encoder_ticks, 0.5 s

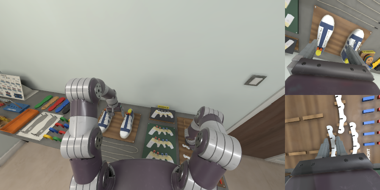R joints 26 30 67 80 -102 24 -7, 302 -407 41, -5 -41 -91, -99 13 0, 25. L joints 4 30 8 105 0 37 -4, 455 214 251, 0 0 -100, 0 100 0, 94. Torso joints 812. Base. Camera 25 1 884, 72 2 -69, 2 -100 0
2349,2385,2808,2963,885,2318,1963,25,2090,2385,2139,3245,2048,2471,2005,94,812,0,0,2048

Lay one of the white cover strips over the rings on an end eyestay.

2348,2427,2818,2916,872,2319,1973,25,2091,2385,2139,3245,2048,2471,2005,94,812,0,0,2048
